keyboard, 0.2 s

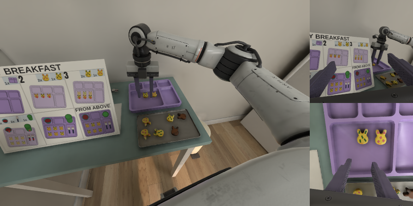R -49 342 403, 0 100 1, 100 0 1, 49. L -367 158 54, 41 6 91, 86 -34 -37, 128. Base. Head -20 45. Camera 1262, 0 71 71, 100 0 0

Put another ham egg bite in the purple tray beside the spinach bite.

R> d3 s39 e7
